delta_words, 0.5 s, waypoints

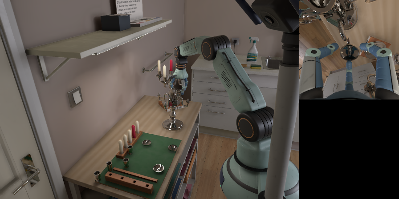R 174 564 1291, -2 100 -2, -21 2 98, 62, tips 0 -39 147, 34 19 146, -34 20 147. Base. Camera 775, -2 43 90, 100 4 0

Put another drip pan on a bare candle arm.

R left 4 up 56 near 7 tipaway 6 tipleft 1 open 6t500497499i503501500m497501500 B500500500
